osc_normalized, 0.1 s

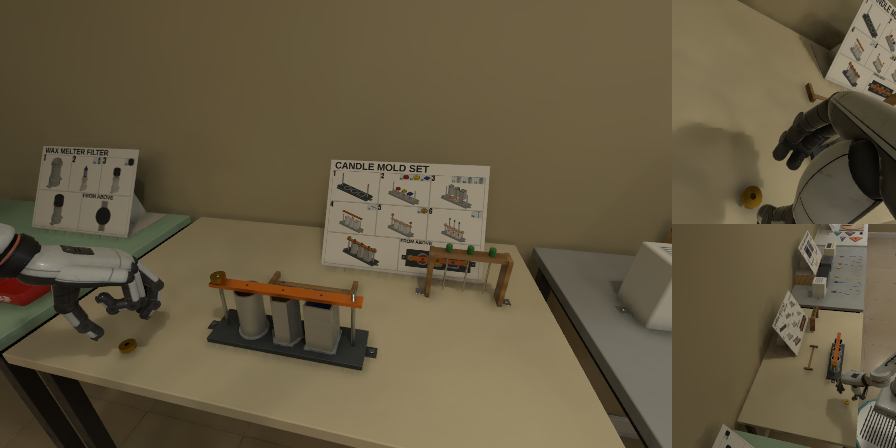R 329 256 82, 1 -1 -100, 98 -22 1, 56, tips 21 28 177, 34 105 178, 9 105 178, -14 57 94, -30 56 84. Base. Camera 157 -332 495, 77 46 -44, 51 -86 -2

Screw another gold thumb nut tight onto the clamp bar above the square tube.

[-0.010, 0.004, -0.058, 0.000, 0.000, 0.000, 0.18, 0.000, 0.000, 0.000, 0.000, 0.000, 0.000, 0.000, 0.000, 0.000, 0.000, 0.000, 0.000, 0.000, 0.000, 0.000, 0.000, 0.000, 0.000]
